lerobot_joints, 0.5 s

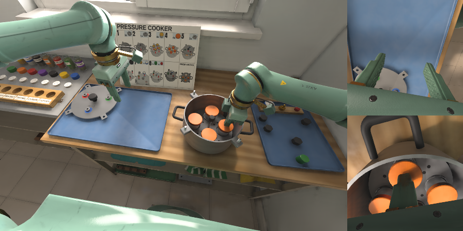R joints 83 38 -87 104 -136 105 130, 474 -158 866, -1 1 -100, -99 12 1, 0. L joints 101 51 -90 107 127 -110 -6, 485 241 974, 1 -1 -100, -99 13 -1, 66. Torso joints 290. Base. Head 8 54. Camera 157 10 1316, 58 8 -81, 14 -99 0
{"right_j1.pos": 83.3, "right_j2.pos": 37.8, "right_j3.pos": -86.7, "right_j4.pos": 103.6, "right_j5.pos": -136.0, "right_j6.pos": 104.6, "right_j7.pos": 129.7, "right_grip.pos": 0, "left_j1.pos": 101.3, "left_j2.pos": 50.7, "left_j3.pos": -90.1, "left_j4.pos": 106.7, "left_j5.pos": 127.0, "left_j6.pos": -110.0, "left_j7.pos": -5.6, "left_grip.pos": 60, "t1.pos": 290.5, "forward.pos": 0.0, "left.pos": 0.0, "turn_left.pos": 0.0, "pan.pos": 8.1, "tilt.pos": 54.1}

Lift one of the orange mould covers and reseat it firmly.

{"right_j1.pos": 94.0, "right_j2.pos": 32.2, "right_j3.pos": -91.0, "right_j4.pos": 96.6, "right_j5.pos": -127.2, "right_j6.pos": 104.7, "right_j7.pos": 90.1, "right_grip.pos": 0, "left_j1.pos": 101.3, "left_j2.pos": 50.7, "left_j3.pos": -90.1, "left_j4.pos": 106.8, "left_j5.pos": 127.0, "left_j6.pos": -110.0, "left_j7.pos": -5.6, "left_grip.pos": 60, "t1.pos": 290.8, "forward.pos": 0.2, "left.pos": -0.1, "turn_left.pos": 0.0, "pan.pos": 8.0, "tilt.pos": 54.1}
